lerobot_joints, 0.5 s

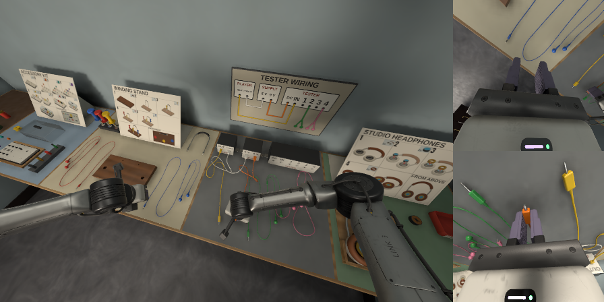R joints 71 23 -110 109 60 -70 -61, 388 -45 38, 5 3 -100, 41 91 4, 11. L joints 89 69 -111 130 -123 70 -96, 423 322 179, 30 7 -95, 26 -97 1, 30. Torso joints 397. Base. Head 0 54. Camera 233 0 736, 58 0 -81, 0 -100 0
{"right_j1.pos": 71.0, "right_j2.pos": 23.2, "right_j3.pos": -110.1, "right_j4.pos": 109.2, "right_j5.pos": 60.1, "right_j6.pos": -69.9, "right_j7.pos": -61.2, "right_grip.pos": 11, "left_j1.pos": 89.5, "left_j2.pos": 68.8, "left_j3.pos": -111.0, "left_j4.pos": 129.7, "left_j5.pos": -122.8, "left_j6.pos": 70.2, "left_j7.pos": -96.2, "left_grip.pos": 32, "t1.pos": 396.9, "forward.pos": 0.0, "left.pos": 0.0, "turn_left.pos": 0.0, "pan.pos": 0.0, "tilt.pos": 54.4}

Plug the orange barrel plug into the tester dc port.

{"right_j1.pos": 64.5, "right_j2.pos": 23.6, "right_j3.pos": -99.8, "right_j4.pos": 107.5, "right_j5.pos": 49.4, "right_j6.pos": -73.0, "right_j7.pos": -21.4, "right_grip.pos": 0, "left_j1.pos": 89.5, "left_j2.pos": 68.8, "left_j3.pos": -110.9, "left_j4.pos": 129.8, "left_j5.pos": -122.8, "left_j6.pos": 70.3, "left_j7.pos": -96.2, "left_grip.pos": 32, "t1.pos": 396.0, "forward.pos": 0.1, "left.pos": 0.0, "turn_left.pos": 0.0, "pan.pos": -0.1, "tilt.pos": 54.4}
